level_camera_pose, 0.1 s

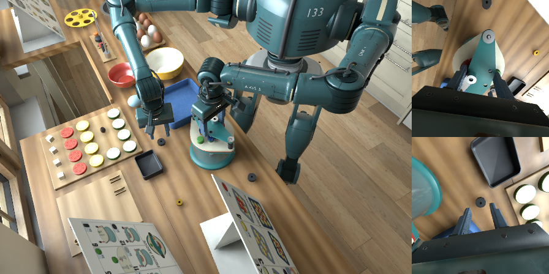R -178 814 621, 0 100 1, -98 0 -22, 42. L 0 720 577, 0 100 0, -72 0 -69, 59. Base. Camera 869, -2 80 60, 100 3 0
R455703405500600501402500478042 L500680394500600500428500431059 B500500500

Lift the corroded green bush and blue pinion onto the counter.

R456703405500600501403500478029 L500675394501600500427501432054
